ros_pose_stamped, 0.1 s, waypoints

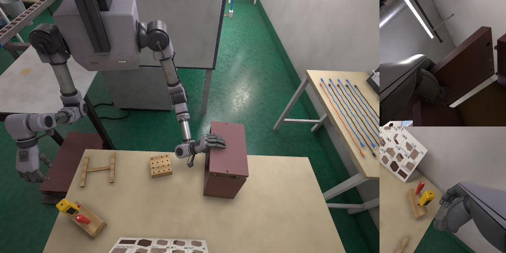R 463 -278 1089, -1 1 -100, 100 -1 -1, 42, tips 15 18 125, 23 76 126, 5 75 125, -13 76 122, -34 76 109. L 414 489 1073, 22 97 3, -5 4 -100, 11, tips 15 -34 124, 22 -60 125, 5 -59 125, -12 -58 121, -31 -59 108. Base. Camera 866 249 1855, -60 10 -79, 12 99 3
right_pose: {position: {x: 0.4626, y: -0.2783, z: 1.0885}, orientation: {x: -0.710, y: -0.704, z: 0.000, w: 0.007}}
right_gripper: {position: 0.0422}
right_thumb: {thumb_x: 0.0148, thumb_y: 0.0184, thumb_z: 0.1246}
right_index: {index_x: 0.0231, index_y: 0.0758, index_z: 0.1259}
right_middle: {middle_x: 0.0050, middle_y: 0.0755, middle_z: 0.1254}
right_ring: {ring_x: -0.0133, ring_y: 0.0756, ring_z: 0.1220}
right_little: {little_x: -0.0342, little_y: 0.0764, little_z: 0.1094}
left_pose: {position: {x: 0.4140, y: 0.4887, z: 1.0730}, orientation: {x: -0.690, y: 0.097, z: -0.062, w: 0.714}}
left_gripper: {position: 0.0109}
left_thumb: {thumb_x: 0.0151, thumb_y: -0.0336, thumb_z: 0.1239}
left_index: {index_x: 0.0216, index_y: -0.0598, index_z: 0.1251}
left_middle: {middle_x: 0.0050, middle_y: -0.0593, middle_z: 0.1249}
left_ring: {ring_x: -0.0118, ring_y: -0.0585, ring_z: 0.1211}
left_little: {little_x: -0.0305, little_y: -0.0587, little_z: 0.1084}
base: {forward: 0.0000, left: 0.0000, turn_left: 0.000}

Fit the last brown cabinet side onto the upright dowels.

right_pose: {position: {x: 0.4629, y: -0.2781, z: 1.0886}, orientation: {x: -0.710, y: -0.704, z: -0.001, w: 0.007}}
right_gripper: {position: 0.0424}
right_thumb: {thumb_x: 0.0149, thumb_y: 0.0183, thumb_z: 0.1242}
right_index: {index_x: 0.0231, index_y: 0.0749, index_z: 0.1259}
right_middle: {middle_x: 0.0050, middle_y: 0.0764, middle_z: 0.1254}
right_ring: {ring_x: -0.0135, ring_y: 0.0755, ring_z: 0.1220}
right_little: {little_x: -0.0346, little_y: 0.0764, little_z: 0.1095}
left_pose: {position: {x: 0.4149, y: 0.4893, z: 1.0701}, orientation: {x: -0.690, y: 0.099, z: -0.060, w: 0.715}}
left_gripper: {position: 0.0008}
left_thumb: {thumb_x: 0.0240, thumb_y: -0.0857, thumb_z: 0.0889}
left_index: {index_x: 0.0186, index_y: -0.0277, index_z: 0.1067}
left_middle: {middle_x: 0.0050, middle_y: -0.0443, middle_z: 0.1172}
left_ring: {ring_x: -0.0109, ring_y: -0.0507, ring_z: 0.1188}
left_little: {little_x: -0.0314, little_y: -0.0583, little_z: 0.1084}
base: {forward: 0.0004, left: -0.0004, turn_left: 0.001}
